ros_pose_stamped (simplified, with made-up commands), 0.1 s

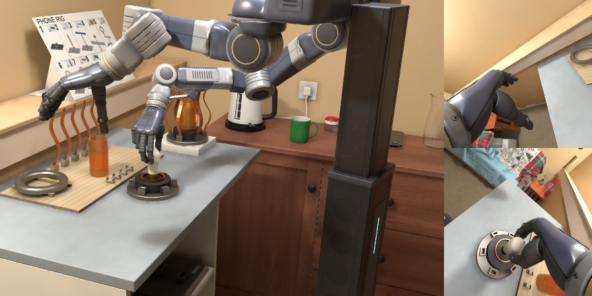R 449 130 107, -2 0 -100, -28 96 1, 34, tips 15 21 124, 23 71 125, 6 70 125, -10 40 65, -21 40 59. L 312 518 321, 17 9 -98, -86 -47 -20, 96, tips 15 12 123, 21 -106 124, 4 -106 125, -13 -107 122, -28 -104 102. Base. Camera -532 1236 637, 53 -79 -32, -82 -57 4
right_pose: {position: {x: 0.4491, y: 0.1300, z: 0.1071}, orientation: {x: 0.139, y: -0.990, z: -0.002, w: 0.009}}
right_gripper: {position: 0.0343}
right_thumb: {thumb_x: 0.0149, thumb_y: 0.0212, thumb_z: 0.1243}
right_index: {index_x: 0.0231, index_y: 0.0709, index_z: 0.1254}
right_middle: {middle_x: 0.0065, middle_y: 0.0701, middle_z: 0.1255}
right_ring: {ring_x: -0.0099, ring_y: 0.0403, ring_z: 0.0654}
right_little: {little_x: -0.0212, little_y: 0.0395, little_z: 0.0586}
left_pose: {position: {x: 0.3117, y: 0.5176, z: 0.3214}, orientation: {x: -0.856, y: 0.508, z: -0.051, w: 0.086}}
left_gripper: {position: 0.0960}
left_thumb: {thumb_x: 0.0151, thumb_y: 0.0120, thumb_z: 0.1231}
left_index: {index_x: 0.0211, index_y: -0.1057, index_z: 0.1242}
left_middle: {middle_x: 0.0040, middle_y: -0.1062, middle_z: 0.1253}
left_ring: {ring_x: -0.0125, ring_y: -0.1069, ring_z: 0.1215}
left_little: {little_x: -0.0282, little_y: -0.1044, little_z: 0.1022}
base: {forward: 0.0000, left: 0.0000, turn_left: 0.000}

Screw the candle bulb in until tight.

right_pose: {position: {x: 0.4495, y: 0.1300, z: 0.1063}, orientation: {x: 0.062, y: -0.998, z: -0.002, w: 0.010}}
right_gripper: {position: 0.0183}
right_thumb: {thumb_x: 0.0158, thumb_y: 0.0366, thumb_z: 0.1213}
right_index: {index_x: 0.0231, index_y: 0.0629, index_z: 0.1233}
right_middle: {middle_x: 0.0060, middle_y: 0.0611, middle_z: 0.1225}
right_ring: {ring_x: -0.0099, ring_y: 0.0403, ring_z: 0.0629}
right_little: {little_x: -0.0211, little_y: 0.0395, little_z: 0.0561}
left_pose: {position: {x: 0.3116, y: 0.5173, z: 0.3216}, orientation: {x: -0.856, y: 0.508, z: -0.051, w: 0.086}}
